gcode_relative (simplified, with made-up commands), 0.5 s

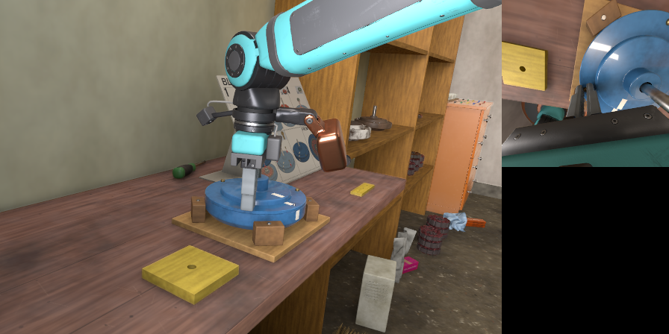R 512 -162 75, 0 -1 -100, 42 -91 1, 7. Camera 182 353 297, 52 -81 -26, -83 -55 7

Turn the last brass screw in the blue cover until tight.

G91 G1 X-0.1 Y-0.4 Z-0.1 A-0.2 B-0.2 C-0.1 S22.0
